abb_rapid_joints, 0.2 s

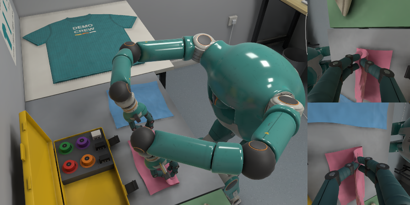R joints 118 48 -67 86 -66 104 78, 477 -56 860, -37 6 -93, -92 14 37, 0, tips 0 -9 146, 12 4 146, -12 4 148. L joints 135 59 -97 85 -56 98 43, 501 160 861, -37 5 -93, 92 -13 -38, 0, tips 0 11 146, 12 -4 147, -12 -3 146. Torso joints 310. Base. Camera 790 581 1689, -34 -63 -70, -88 48 0
T_ROB_R: MoveAbsJ [118.3,47.7,-66.6,85.9,-65.8,103.6,78.0], vmax, fine, tool0;
T_ROB_R: g_MoveTo 0.0;
T_ROB_R: Set_thumb [0.0,-8.6,145.9];
T_ROB_R: Set_index [11.5,3.7,146.2];
T_ROB_R: Set_middle [-11.5,4.4,147.5];
T_ROB_L: MoveAbsJ [134.8,58.6,-96.8,84.8,-55.8,97.9,43.4], vmax, fine, tool0;
T_ROB_L: g_MoveTo 0.0;
T_ROB_L: Set_thumb [0.0,11.3,145.8];
T_ROB_L: Set_index [11.5,-4.2,147.5];
T_ROB_L: Set_middle [-11.5,-2.9,146.2];
Set_torso [309.9];
Set_base [0.0,0.0,0.0];

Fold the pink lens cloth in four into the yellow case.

T_ROB_R: MoveAbsJ [119.5,46.7,-70.2,80.7,-63.8,103.3,73.8], vmax, fine, tool0;
T_ROB_R: Set_thumb [0.0,10.6,135.8];
T_ROB_R: Set_index [11.5,-8.9,140.0];
T_ROB_R: Set_middle [-11.5,-11.4,139.7];
T_ROB_L: MoveAbsJ [133.3,55.5,-97.2,78.6,-55.0,100.4,40.3], vmax, fine, tool0;
T_ROB_L: Set_thumb [0.0,-6.5,137.2];
T_ROB_L: Set_index [11.5,11.2,139.4];
T_ROB_L: Set_middle [-11.5,8.9,140.1];
